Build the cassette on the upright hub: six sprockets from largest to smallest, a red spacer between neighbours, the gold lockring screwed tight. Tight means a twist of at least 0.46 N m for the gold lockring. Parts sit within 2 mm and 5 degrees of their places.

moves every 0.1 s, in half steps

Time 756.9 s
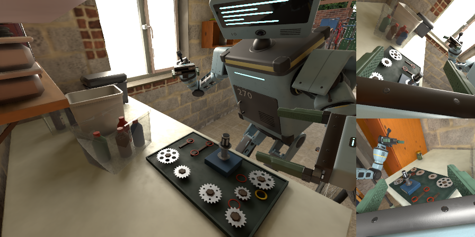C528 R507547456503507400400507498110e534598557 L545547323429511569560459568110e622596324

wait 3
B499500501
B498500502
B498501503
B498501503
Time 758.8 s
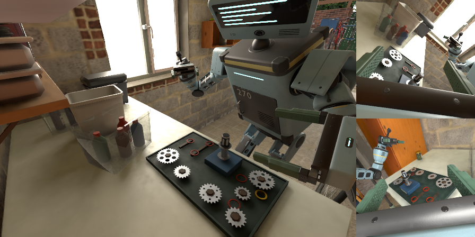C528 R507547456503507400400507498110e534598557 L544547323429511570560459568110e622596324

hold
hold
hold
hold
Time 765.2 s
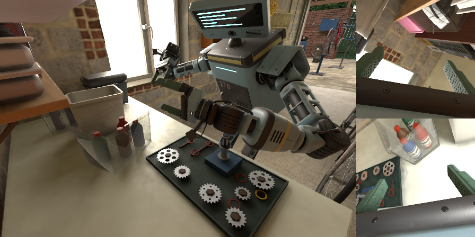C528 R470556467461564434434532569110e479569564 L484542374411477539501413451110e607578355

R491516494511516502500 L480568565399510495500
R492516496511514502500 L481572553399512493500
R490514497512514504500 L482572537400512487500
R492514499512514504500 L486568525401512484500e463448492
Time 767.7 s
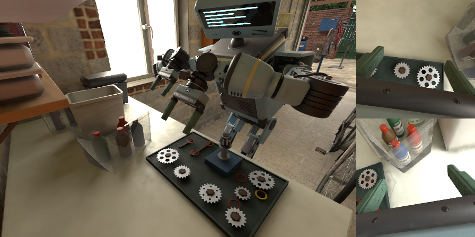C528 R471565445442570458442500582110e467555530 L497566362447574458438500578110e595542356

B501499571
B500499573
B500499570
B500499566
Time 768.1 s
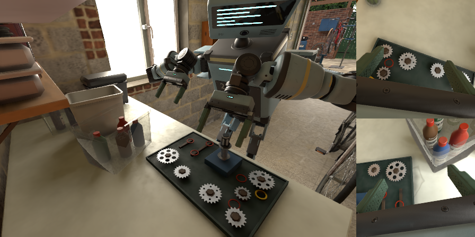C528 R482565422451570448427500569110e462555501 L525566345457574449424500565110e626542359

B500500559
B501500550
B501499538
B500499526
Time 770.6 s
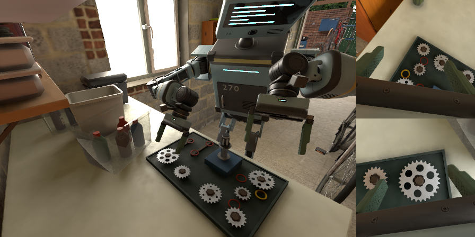C528 R482603384458581459430500572110e468568473 L557566333468574441412500548110e649542367

R498528498
R500514500
hold
hold
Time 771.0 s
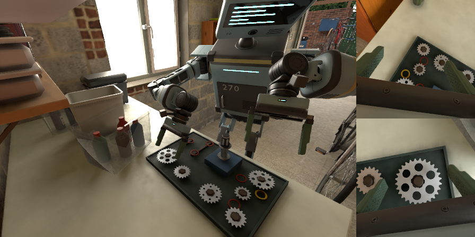C528 R482607384458582461431500573110e469570473 L557566333468574441412500548110e649542367

R502510500
R502520500
R500524500
R500520500
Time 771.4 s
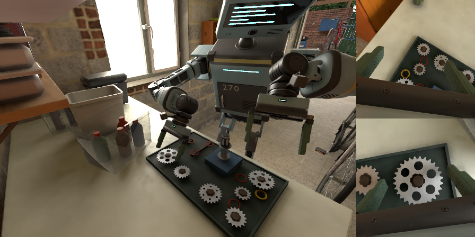C528 R482609384458582461431500573110e469572473 L557566333468574441412500548110e649542367

R500516502
R500512500
R500506500
R502502500
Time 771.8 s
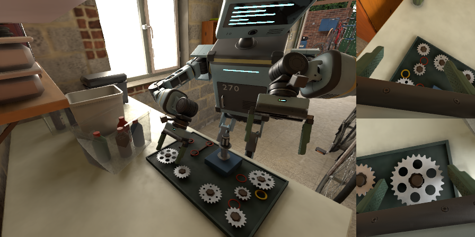C528 R482613384458582461431500573110e470573474 L557566333468574441412500548110e649542367

R502500500500500500476
R500500500
hold
hold
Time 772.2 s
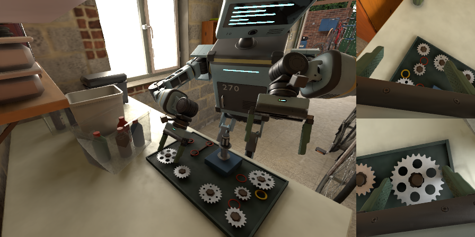C528 R482613384458582461431500573092e470573474 L557566333468574441412500548110e649542367

R500498500
R500484500500498500500e494486500
R506466498500496500500
R524446495500486500500
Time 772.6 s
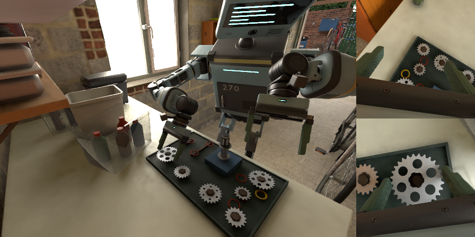C528 R483609384458582460430500572092e469570473 L557566333468574441412500548110e649542367

R544432490500476500500
R563426487500470500500
R575428485500468500500
R579428482500466500500
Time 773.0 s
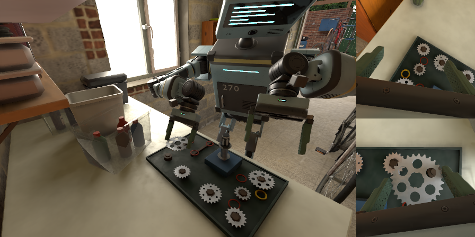C528 R496594381468582452417500555092e470564469 L557566333468574441412500548110e649542367

R581428482500466498500
R585434484500468498500
R589442484500466500500
R599458480500466500500e532472459
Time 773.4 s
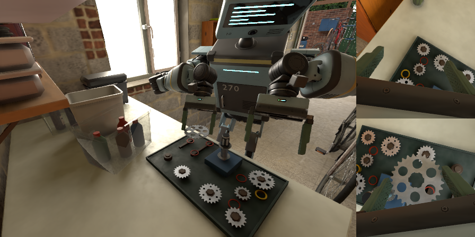C528 R512581378480582446406500535092e475557461 L557566333468574441412500548110e649542367

R601478479500468500500
R593494482500470500500
R575504485498476498500
R546516492498486498500
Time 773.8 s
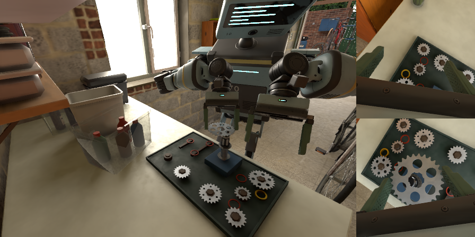C528 R533576373493582443401500512092e483555453 L557566333468574441412500548110e649542367

R520520497500494500500
R506512500
hold
R500500500
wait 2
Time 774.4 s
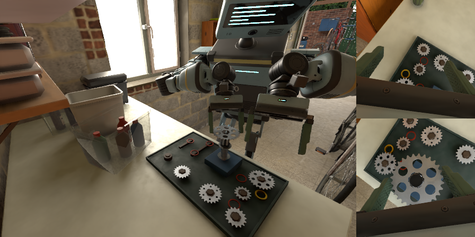C528 R538580373496582442400500507092e484557452 L557566333468574441412500548110e649542367

R500504500
R502508500
R504510502
R504510502
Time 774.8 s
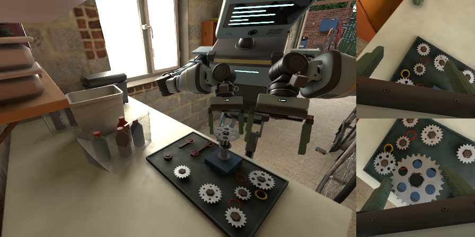C528 R538581373496582442400500507092e484558452 L557566333468574441412500548110e649542367

R500510500
R500510500
R500510500
R500510500
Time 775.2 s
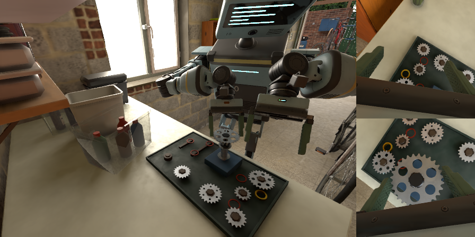C528 R538583373496582443400500507092e484559452 L557566333468574441412500548110e649542367

R500510500
R500510500
R500512500
R500512502
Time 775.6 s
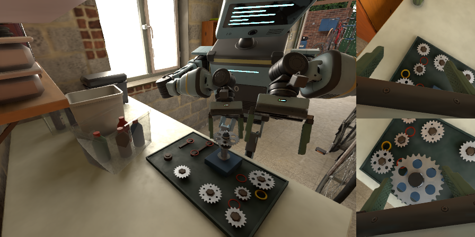C528 R538586373496582442400500507092e484560453 L557566333468574441412500548110e649542367

R500510502
R500508500
R500510500
R502510500
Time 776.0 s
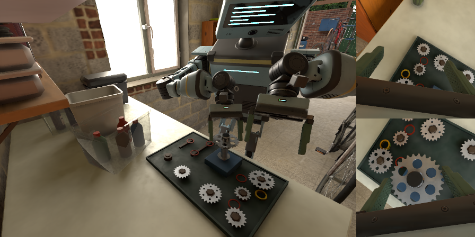C528 R538588373496582442400500507092e484562453 L557566333468574441412500548110e649542367

R502510500
R500510500
R500510502
R500510502
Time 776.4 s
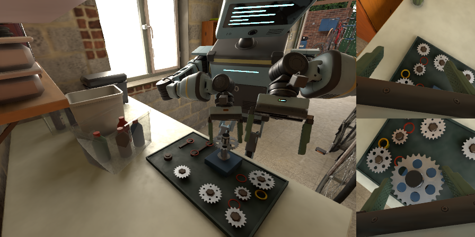C528 R538591373496582442400500507092e484563453 L557566333468574441412500548110e649542367

R502510500
R502510500
R500514500
R500516500
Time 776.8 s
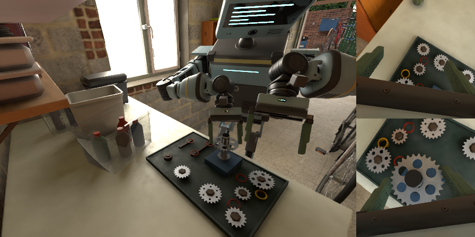C528 R538591373495581442400499507092e484564454 L557566334468574441412500548110e649542367

R500500500
hold
hold
hold
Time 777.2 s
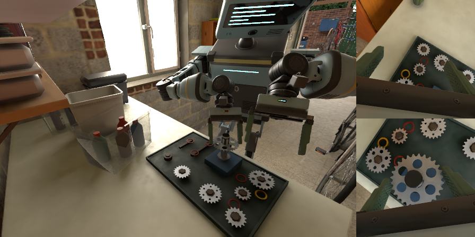C528 R538591373496582442400500507092e484563453 L557567333468574441412500548110e649542366

hold
hold
R500502500500500500511
hold
hold
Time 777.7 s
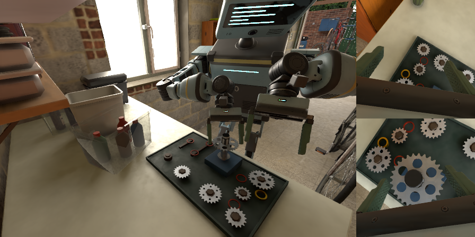C528 R538592373496582442400500507103e484564454 L557566333468574441412500548110e649542367

R500498500
R500494500
R500480500
R498464502500498500460
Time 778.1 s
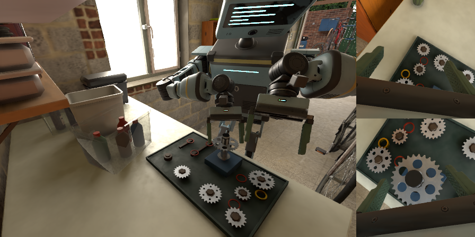C528 R538590373496582442400500507103e484563453 L557566333468574441412500548110e649542367

R494444504500498500460
R480434511500498500460
R453436524502498500467
R428452537502498500500
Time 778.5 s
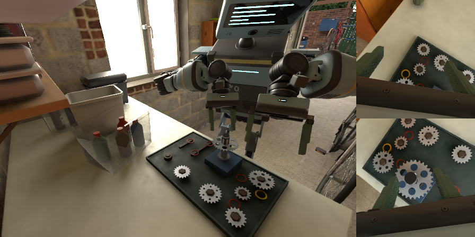C528 R533576376496582443400500506055e480556455 L557566333468574441412500548110e649542367

R420490544502496498500
R424528541
R441566533502498500500
R459590522500498500500
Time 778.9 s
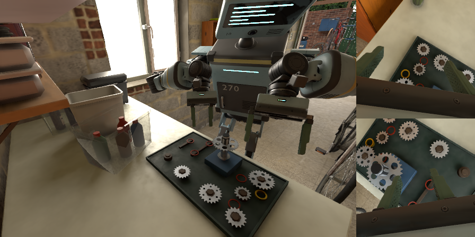C528 R517581384498582443400500503051e469560469 L557566334468574441412500548110e649542367

R471600517500498500500
R477592515502496500500
R482576511e493530530
R490558504e497520520
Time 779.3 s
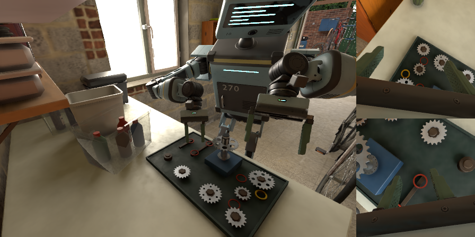C528 R512601388500583444400500501051e466570478 L557566333468574441412500548110e649542367

R496540502
R498526502
R500512500
hold
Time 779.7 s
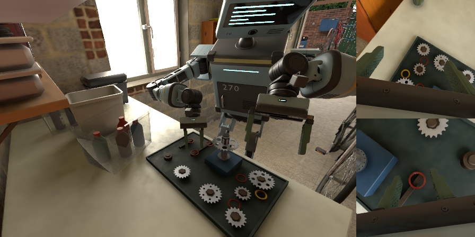C528 R511607388499583444400500501051e466573480 L557566333468574441412500548110e649542367

hold
R500500500
R500504500
R502514500
R502524500
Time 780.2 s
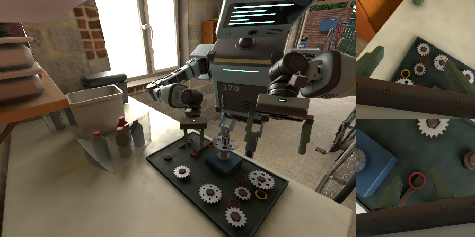C528 R511608388499583444400500501051e466573480 L557566333468574441412500548110e649542367

R502526500
R502522500
R500516500
R500512500
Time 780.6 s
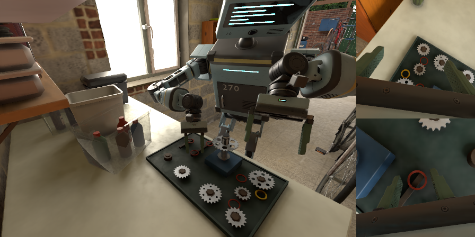C528 R512613388499583444400500501051e467576481 L557566333468574441412500548110e649542367

hold
hold
R500500500500500500478
hold
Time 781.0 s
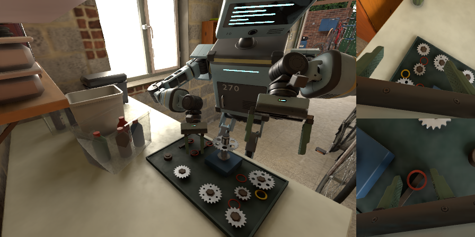C528 R512614388499583444400500501047e467576481 L557566333468574441412500548110e649542367

hold
R500500500
hold
R500490498 L502494502
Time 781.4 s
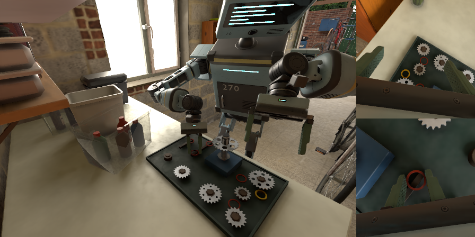C528 R512614388499583444400500501034e467576481 L557566333468574441412500548110e649542367

R500476498 L504488506500502500490
R504460498 L509512518502510498500
R508448496 L515554529506518496500
R518434491 L520584533508524494500
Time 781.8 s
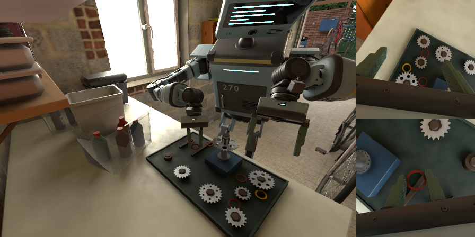C528 R513604387499583444400500501034e467573479 L559573338464576446417501556100e653544367

R525420485e506458462 L520596535508526494500
R529412483e510450456 L520602537508528494500
R531412483 L520602539508528494500
R541418476 L518592533508526496500
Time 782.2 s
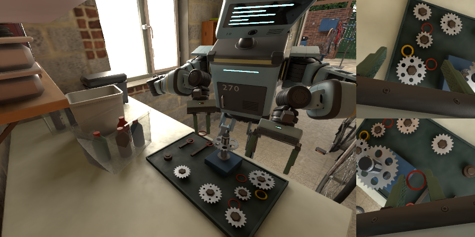C528 R520585383500583444400500501034e469563469 L564595346458581459431501572100e662554369

R551430470 L513578523508522496500e524522509
R562452465 L507560514506514496500e512514505
R568478463 L502538504502506498500e502510502
R561500467 L500520500
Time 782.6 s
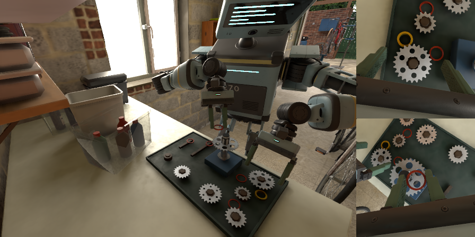C528 R534577375500583444400501501034e479556457 L565607349457583465438500578100e665558370

R545510476
R525516485 L500500500
R510522496
R502516500
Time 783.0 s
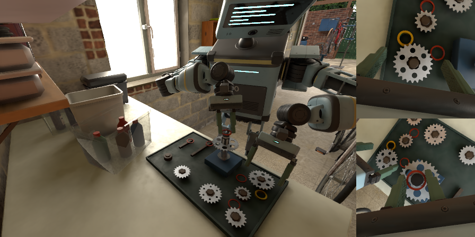C528 R539580373500583444400500501034e484558452 L565607349456583465438500578100e665558370

hold
hold
hold
R500502498508500502500 L500502500
R498508498518500505500 L500504500
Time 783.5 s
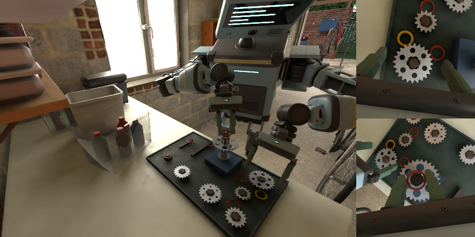C528 R539581373499584446400500501034e484558452 L565607349456583465438500578100e665558370

R500510498522500505500 L500508500
R500512498520500503500 L500508500
R498510498514500503500 L500508502
R500508498 L500508502
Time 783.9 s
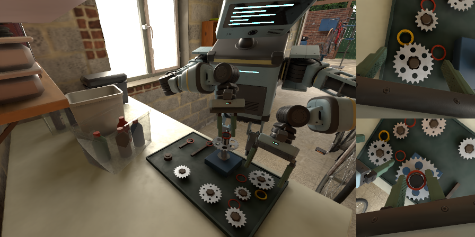C528 R538583372497591459400497501034e489555448 L565609349457583465437500578100e665559370

R500508500 L500508502
R500508500 L500508500
R500504500 L500508500
R500502504 L500508500
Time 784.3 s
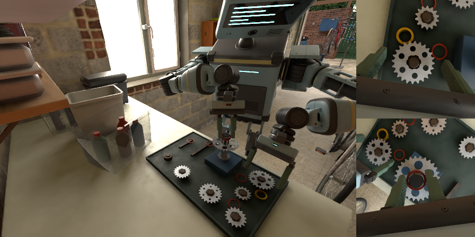C528 R538584372497591459400497501034e489556448 L565610349456583465438500578100e665560371

R498502504492500498500 L500508500
R498502502480500497500 L500506500
R498502502478500495500 L500504500
R500504502480500495500 L500504500
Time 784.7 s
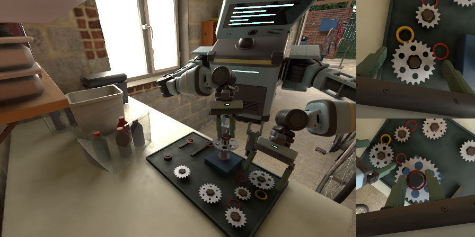C528 R538585373499586448400499501034e485559452 L565612349457583465438500578100e665560371

R500506500488500497500 L500504500
R500508500 L500504500
R500508498 L500504500
R500510498 L500504500
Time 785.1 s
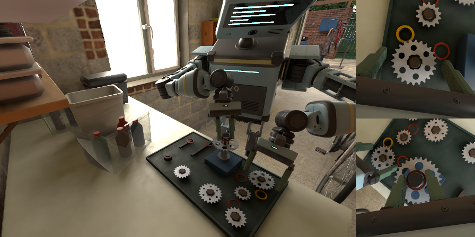C528 R538587373500583444400501501034e483561453 L565613349457583465438500578100e665561371

R500510500 L500504500
R500510500
R500510500 L500502500
R500510500
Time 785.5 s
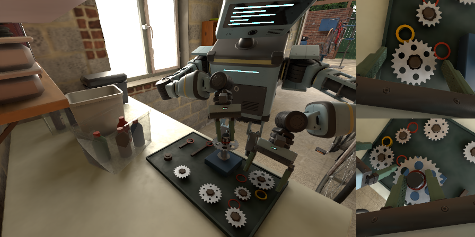C528 R538589372500583444400501501034e483563454 L565613349457583465438500578100e665561371

R500512500
R500510500
R500510500
hold
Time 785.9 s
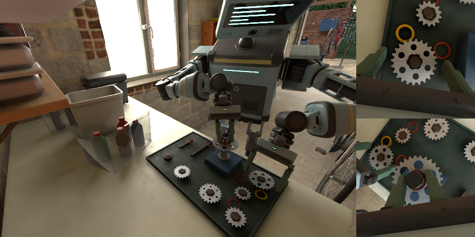C528 R538590372500582443400500501034e483563454 L565613349457583465438500578100e665561371

hold
R500500498500500500500
hold
hold
hold
R500500500
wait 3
R500500500500500500511 L500500500500500500474
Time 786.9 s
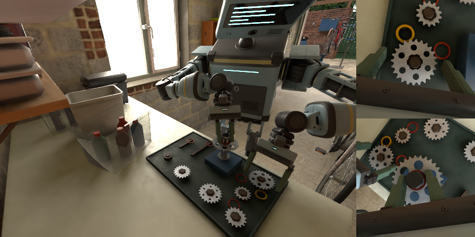C528 R538590372500582443400500501034e483563454 L565613349457583465438500578100e665561371

hold
hold
hold
hold
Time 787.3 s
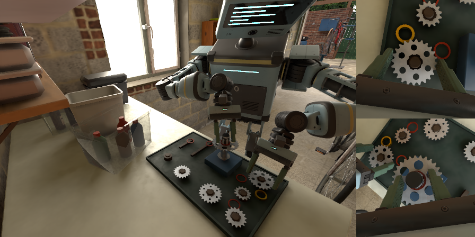C528 R538590372500582443400500501045e483563454 L565613349457583465438500578079e665561371

R500494500502500500500 L500490500
R500482500502500500506 L500476500
R498462502500504500500 L494456504500496500500
R494444504500508500500 L490440510500492500500
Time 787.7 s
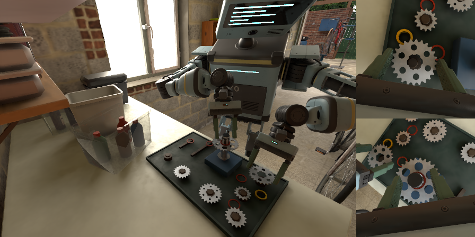C528 R538585373499583444400500502051e483561453 L565608349457583464437500577079e665559370

R479436519500508500500 L483428517500488500500
R458442540500510500500 L475418523500486500500e461462486
R440460555498512500500 L469414527500484500500
R431482563498512500500 L467414529500484500500
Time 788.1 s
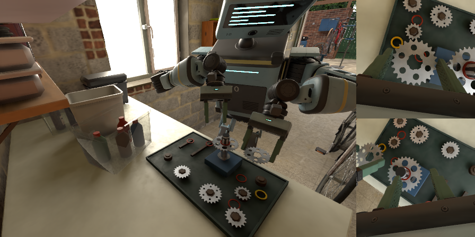C528 R528573382494582443401500511051e477555457 L559588355461583459428500569079e657552368

R429498567500512500500 L462424538500486500500
R431510563500512500500 L452440544500486500500
R444516553500510500500 L442462553500486500500
R458516540500508500500 L437482559500486500500
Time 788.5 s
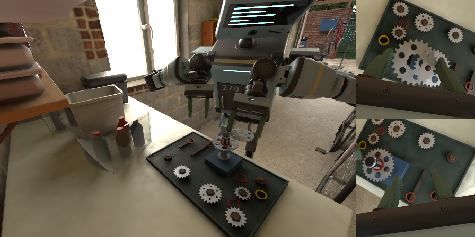C528 R515574394490582443402501519051e466558472 L549577364465583456422500562079e641546366

R471514527 L446498550500488500500e418486508
R481512519 L460508538500490500500
R490506510 L477514523
L491518512
